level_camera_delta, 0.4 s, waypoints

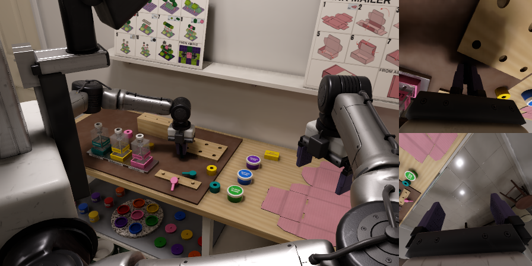R 261 401 528, 0 100 0, 50 0 -87, 94. L -61 680 1032, 0 100 0, 99 0 -17, 12. Base. Camera 728, 0 51 86, 100 -1 0

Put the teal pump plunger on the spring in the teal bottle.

L495490501500500500489 B500500500
